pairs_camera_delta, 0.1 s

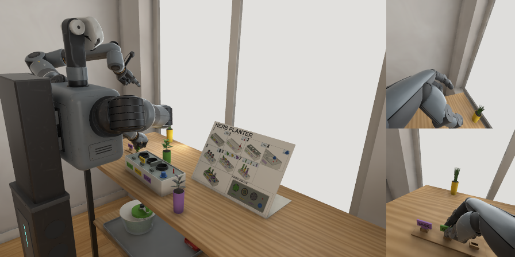R -323 104 1556, -30 69 65, 74 -26 62, 0, tips 16 38 124, 24 54 126, 6 56 125, -13 41 62. L -317 -243 1455, 53 56 64, 64 24 -73, 41, tips 17 -7 124, 27 -85 125, 6 -44 74, -13 -40 67. Camera 616, 3 -96 -29

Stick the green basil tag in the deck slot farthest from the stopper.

R: position x=+0 y=-9 z=-2 rotation rx=+0.0 ry=+0.0 rz=+0.0 grip=-1 thumb thumb_x=+1 thumb_y=+7 thumb_z=-2 index index_x=+0 index_y=-5 index_z=-2 middle middle_x=+0 middle_y=-2 middle_z=-1 ring ring_x=+0 ring_y=+0 ring_z=+0 | L: position x=+0 y=+0 z=+0 grip=-1 thumb thumb_x=+0 thumb_y=+0 thumb_z=+0 index index_x=+0 index_y=-1 index_z=+0 middle middle_x=+0 middle_y=+0 middle_z=+0 ring ring_x=+0 ring_y=+0 ring_z=+0
